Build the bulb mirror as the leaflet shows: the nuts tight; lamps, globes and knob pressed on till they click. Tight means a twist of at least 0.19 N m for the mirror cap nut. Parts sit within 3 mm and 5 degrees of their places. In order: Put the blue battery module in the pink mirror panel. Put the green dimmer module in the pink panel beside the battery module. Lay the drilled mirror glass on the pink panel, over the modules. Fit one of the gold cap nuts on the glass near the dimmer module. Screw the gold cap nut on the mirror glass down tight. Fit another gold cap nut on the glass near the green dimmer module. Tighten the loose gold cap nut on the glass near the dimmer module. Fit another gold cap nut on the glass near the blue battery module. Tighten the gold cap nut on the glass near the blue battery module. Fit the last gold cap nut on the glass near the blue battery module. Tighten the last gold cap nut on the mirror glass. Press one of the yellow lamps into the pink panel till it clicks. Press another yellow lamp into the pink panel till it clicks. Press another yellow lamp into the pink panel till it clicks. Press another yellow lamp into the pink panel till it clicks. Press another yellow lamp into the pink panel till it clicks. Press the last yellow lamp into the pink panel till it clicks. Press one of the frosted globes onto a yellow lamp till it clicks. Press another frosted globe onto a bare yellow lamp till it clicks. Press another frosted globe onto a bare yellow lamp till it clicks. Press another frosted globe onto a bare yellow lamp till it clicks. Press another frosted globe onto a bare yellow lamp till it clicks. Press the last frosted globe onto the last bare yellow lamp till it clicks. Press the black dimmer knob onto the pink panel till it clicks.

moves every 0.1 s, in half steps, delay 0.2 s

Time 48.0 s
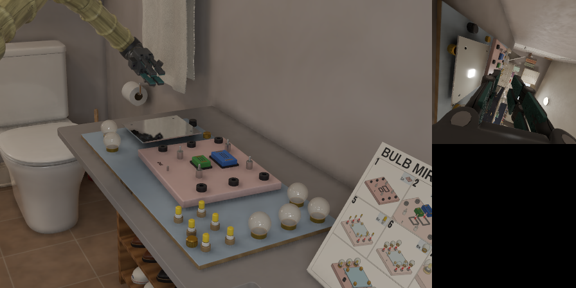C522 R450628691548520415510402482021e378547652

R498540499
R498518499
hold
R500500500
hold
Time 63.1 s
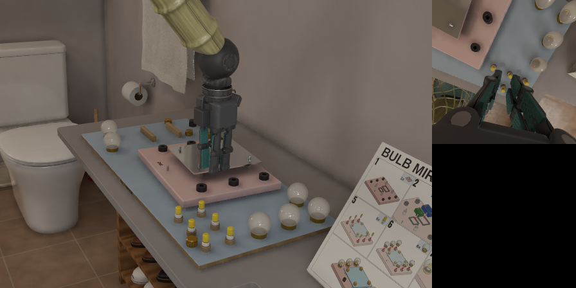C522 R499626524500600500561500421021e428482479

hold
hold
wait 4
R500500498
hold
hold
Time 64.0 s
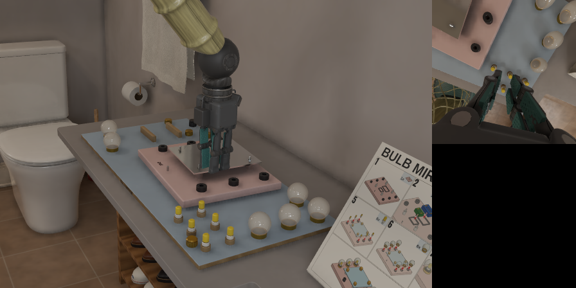C522 R499625524500600500561500421021e427482479

hold
R494504493500478500510
R490512482500452500500
R486522466500428500500
R484528459500410500500e511544401
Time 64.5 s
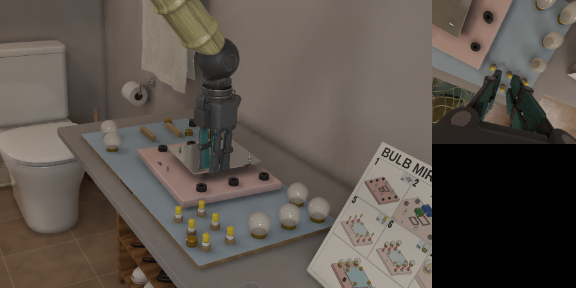C522 R498626523500600499569499428027e428484474

R482530457500400500500e510554389
R482530457500398500500e506558396
R480530458498398500500e502558405
R480530460498400500500e498548422
R480528460500402500500e494518465
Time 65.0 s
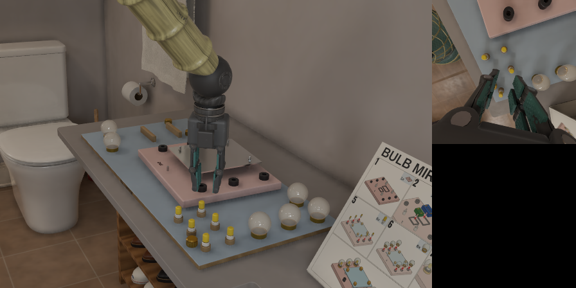C522 R495633513500600500600500496031e430494452

R482528459500404500500e491486504
R482526461498410499500e492478518
R481524465498414499500e495486514
R486526475500436500500e500494510
R494528485500466500500e510500514
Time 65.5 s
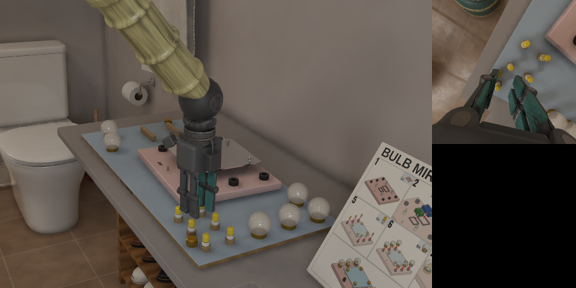C522 R489642501500600499559501581031e428497444

R499520494500486500500e511502512
R498506500e505500505
R497498503e502502501
R499498502e500502500
Re500502500
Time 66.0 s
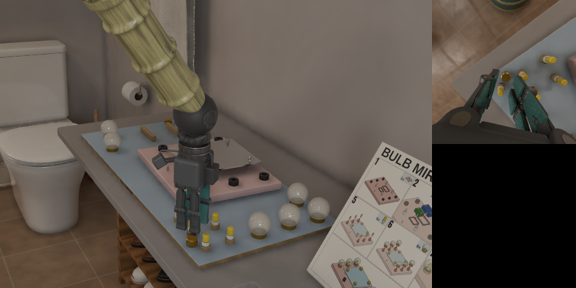C522 R488647498500600500538500593031e430498445

hold
hold
hold
hold
hold
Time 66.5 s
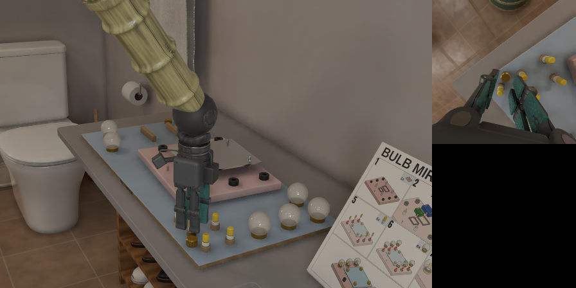C522 R488647498500600500538500592031e430498445

R499492502500508500509e497482523
R499484502500518500500e494462553
R499484504498538500500e494448588
R499490504498556500500e499456589
R499496504500558500500e502470567
R500502502500550500500
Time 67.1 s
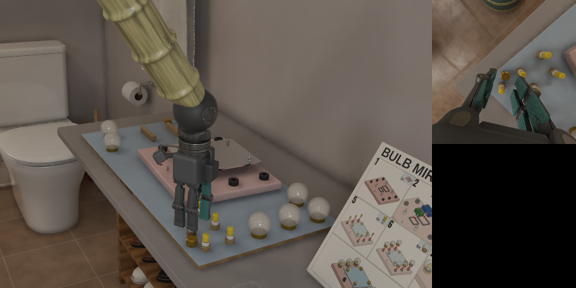C522 R488644498499600499556501583040e429489460

R500512502500532500500
R501514504500514500500
R499510502
hold
hold
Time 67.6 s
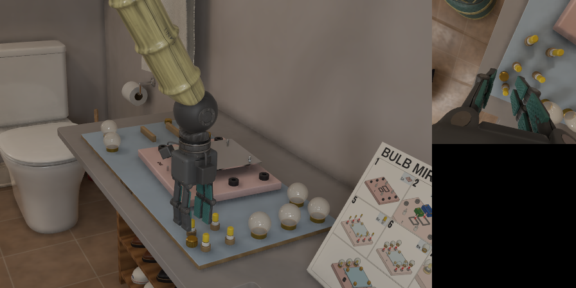C522 R488646499499600499579501561040e431487469

hold
hold
hold
hold
R502496501
R507498504
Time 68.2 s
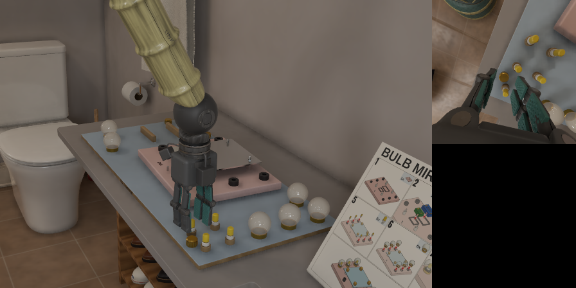C522 R488647499499600499579501561040e431487468

R508512506
R505530505
R500538502
R500538502
R499532502
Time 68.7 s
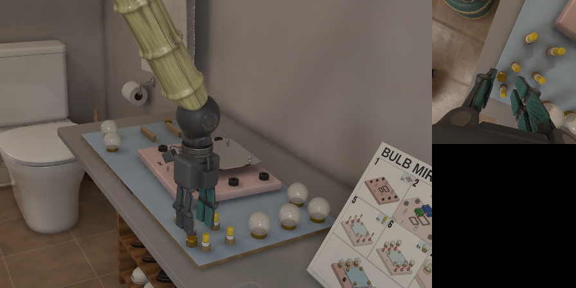C522 R490649500499600499579501561040e434489470

R497528503500500498487
R493516498
R486510493500500500478
R484508494
hold
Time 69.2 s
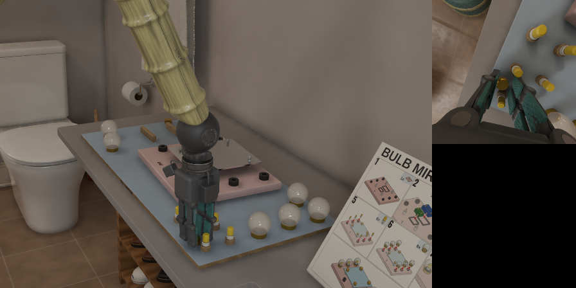C522 R490656500501600500579499561025e438493473

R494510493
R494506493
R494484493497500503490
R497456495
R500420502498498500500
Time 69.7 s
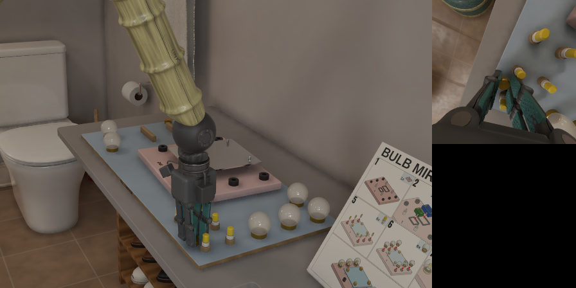C522 R488656499500600500579499561021e437492471

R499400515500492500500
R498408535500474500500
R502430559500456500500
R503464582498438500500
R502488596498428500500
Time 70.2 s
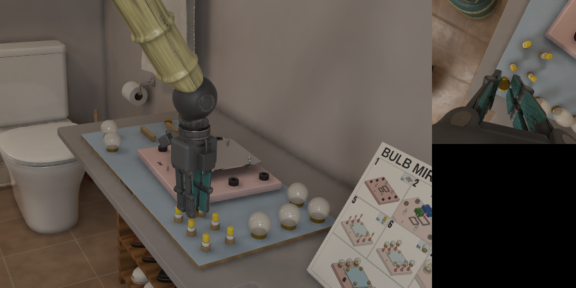C522 R488636504500600499570500571022e424483465

R501502600500424502500
R501506600502424501500
R503506600502424500500
R503506600502424500500
R502506602502422500500
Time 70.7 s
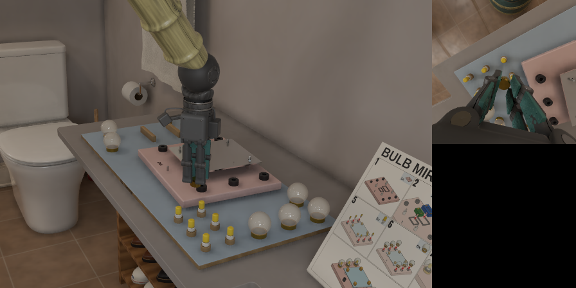C522 R489634529500600498511502599021e434491468

R500508603502422501500
R502506602502424501500
R501506600502424500500
R501508588502432500500
R501512572502446500500
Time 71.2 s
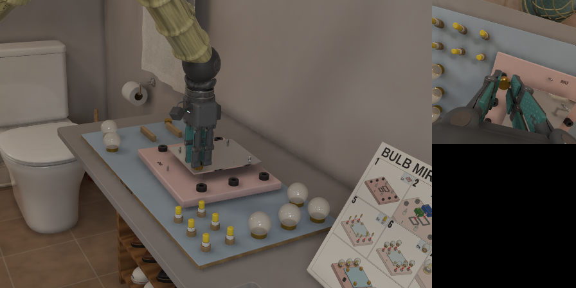C522 R490636557500600499443501582021e447501477

R500520545502466500500
R501524522502484500500
R498518507502494500500
R498506500
hold
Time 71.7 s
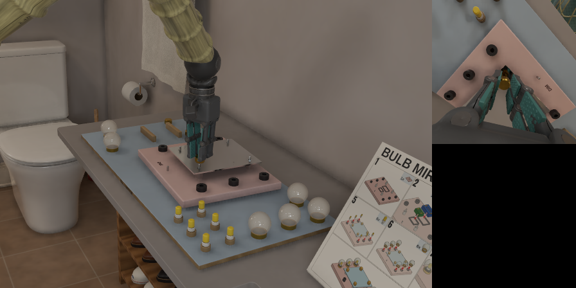C522 R490640570500600499418500557021e453507484

hold
hold
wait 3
R499502502498500500500
R499506502
R498512500e506510501
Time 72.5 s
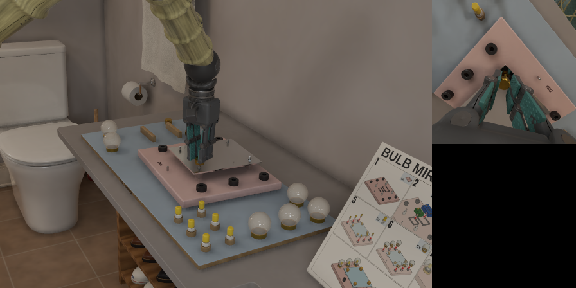C522 R490641570500600499417500556021e453507485

R500514500
R500514500
hold
hold
R500508498500516500500
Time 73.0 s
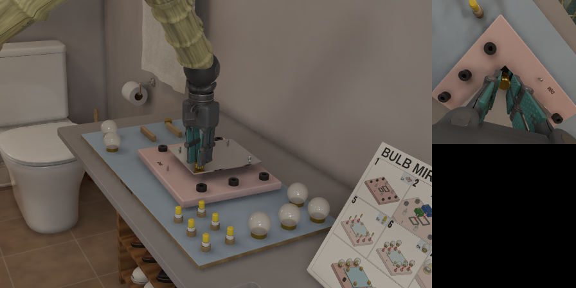C522 R490643570500600499417501556021e454509485

R500508500500536500500
R500508500500566500500
R500508500500592500500
R500508500500606500500
R500508500500610500500
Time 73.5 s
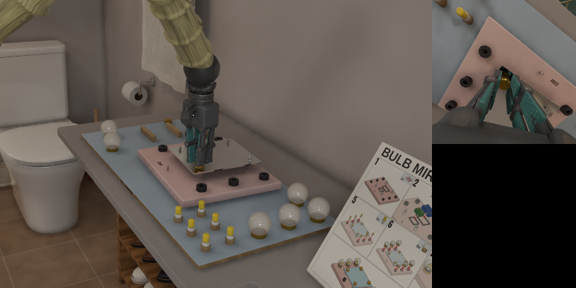C522 R490643570500600499442501581021e451503492

R500508500500610500500
R500510500500608500500
R500510500500610500500
R498510500500610500500
R498510500498610500500
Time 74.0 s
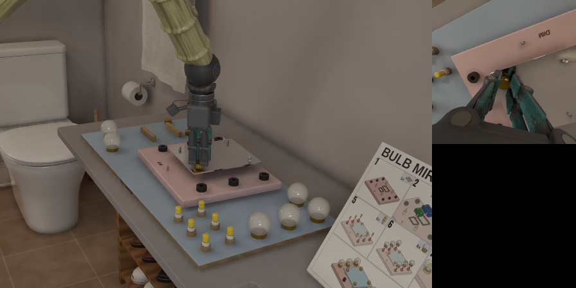C522 R490643570500600499536501593021e442493509

R498510500498610500500
R498510500498608500500
R498510500498608500500
R498510500498610500500
R498510500498610500500
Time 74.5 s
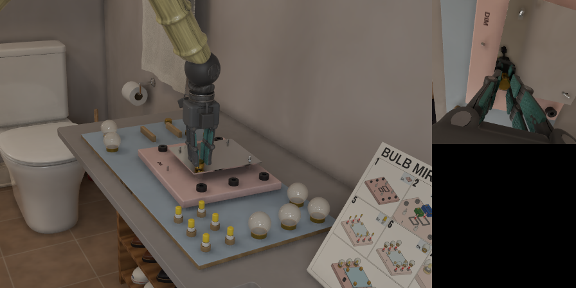C522 R490643570500600500598500520021e433488528

R498510500498610500500e464502589
R498512500498608500500
R499512502498608500500
R498512500498608500500
R498512500498610500500
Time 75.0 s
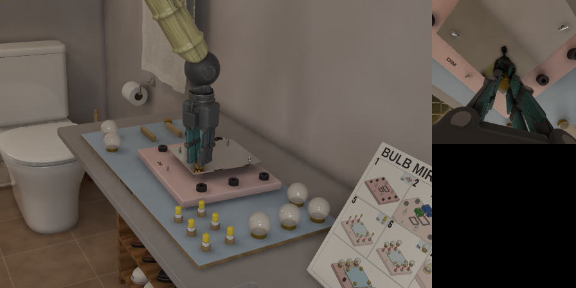C522 R490643570500600500570500428021e423487548

R498512500498610500500
R498512500498610500500
R498512500498610500500e465534585
R498512500498610500500e463540587
R498512500498610500500e465544585
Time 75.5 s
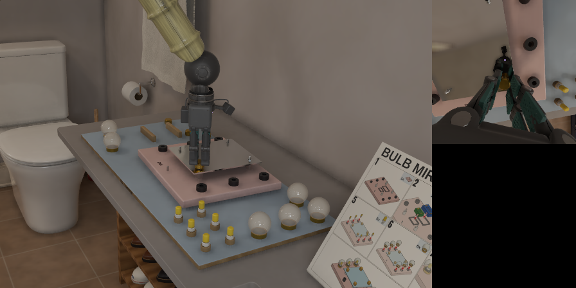C522 R490643570500600500477500403021e414492568

R498514499498610500500e468548580
R498514499498610500500e469550577
R498514500498610500500e469554575
R498514500498608500500e474550564
R498514499498600500500e488532534
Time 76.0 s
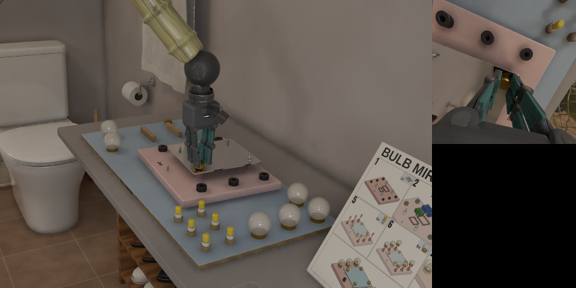C522 R490642570500600500406500467021e404502587

R498514499498594500500e501514512
R498514500500592502500e502512510
R498514500500592502500e503508505
R498514500498590500500e503508503
R498514500500590500500e503508503
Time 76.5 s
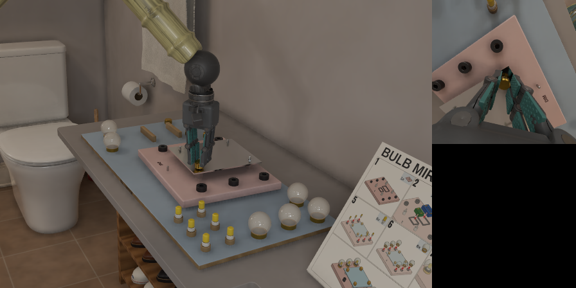C522 R490642570500600499415500553021e402506592

R498514500500590500500e504504501
R498514500500592500500e509500494
R498514500500592502500e508502498
R498514500500574502500e505506503
R498512500500540500500e506504501
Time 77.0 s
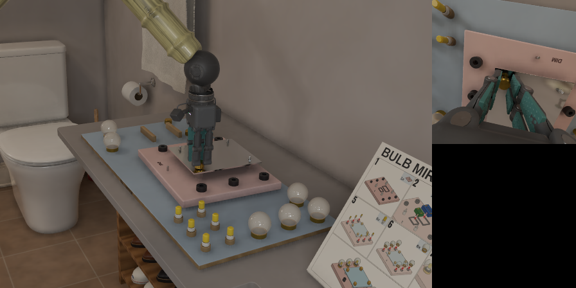C522 R490642570501600499474501597020e402505591

Re508502498
hold
hold
R498514500500500502511
hold
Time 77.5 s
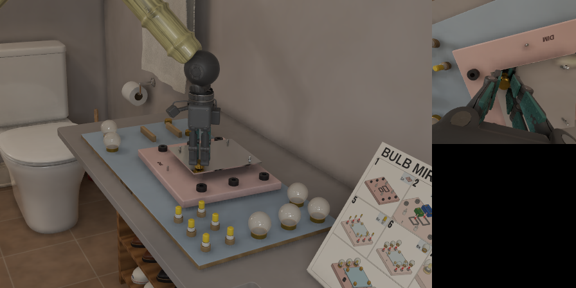C522 R490642570501600499507501600020e402505591

hold
hold
R498498500500494500500
R500506500500478500500
R500510500500454500500
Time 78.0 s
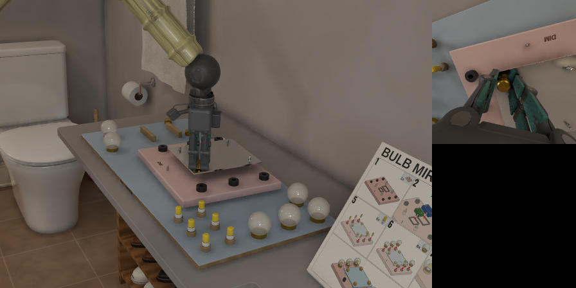C522 R490644570500600499507501600032e403506591

R500504500500422500500
R498498500500398500500
R498498500500390500500
R500500500500390500500
R500500500502390500500
